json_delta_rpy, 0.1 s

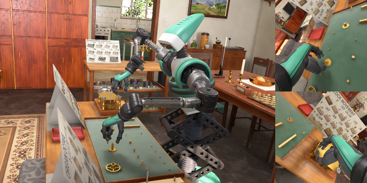R 465 25 136, -1 0 -100, 95 33 -1, 33, tips 15 22 124, 24 70 126, 6 71 125, -10 40 64, -22 39 58. L 528 505 63, 0 0 -100, -81 58 0, 30, tips 15 -24 124, 24 -69 125, 6 -69 125, -10 -40 66, -22 -39 60. Base. Camera 603 1579 595, -15 -95 -27, -99 13 8

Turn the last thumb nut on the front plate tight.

{"right": {"position": {"x": 1.7, "y": -8.6, "z": 3.9}, "rotation": {"roll": 0.0, "pitch": 0.0, "yaw": 3.7}, "grip": 0.34}}
